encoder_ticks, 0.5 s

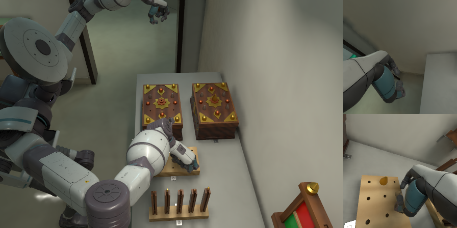R joints 144 43 -120 121 -122 84 -63, 708 -180 56, 0 0 -100, 82 -57 0, 11, tips 24 36 133, 26 80 135, 9 54 92. L joints 152 83 -84 112 70 -103 60, 622 557 376, -1 0 -100, -77 -64 1, 10, tips 24 -37 133, 26 -79 135, 9 -54 93. Torso joints 291. Base. Camera 587 -807 1130, 6 66 -74, 100 -6 2
3687,2540,684,3429,659,3003,1335,11,24,36,133,26,80,135,9,54,92,3773,2991,1093,3321,2847,875,2731,10,24,-37,133,26,-79,135,9,-54,93,291,0,0,2048

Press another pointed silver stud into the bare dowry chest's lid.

3672,2538,679,3426,643,2998,1343,10,24,38,133,26,79,136,9,54,92,3773,2990,1093,3321,2847,875,2731,10,24,-36,133,26,-79,135,9,-54,93,291,0,0,2048
